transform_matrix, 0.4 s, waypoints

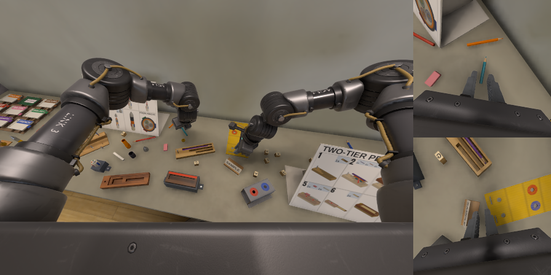R 460 -143 98, 15 23 -96, 96 -28 8, 14. L 625 131 82, 40 24 -88, 53 -85 0, 24. Base. Head 0 54. Camera 124 -1 658, 59 0 -81, 0 -100 0
right matrix: 0.251 0.957 0.145 0.460 0.933 -0.279 0.227 -0.143 0.258 0.079 -0.963 0.098; gripper: 0.014
left matrix: 0.749 0.526 0.402 0.625 0.465 -0.851 0.245 0.131 0.471 0.004 -0.882 0.082; gripper: 0.024
base: 0.000 0.000 0.000
head: 0.001 0.941

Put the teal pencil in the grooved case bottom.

right matrix: 0.251 0.957 0.145 0.460 0.933 -0.279 0.227 -0.142 0.257 0.079 -0.963 0.098
left matrix: 0.749 0.536 0.390 0.630 0.474 -0.844 0.251 0.125 0.464 -0.003 -0.886 0.020
head: 0.001 0.940
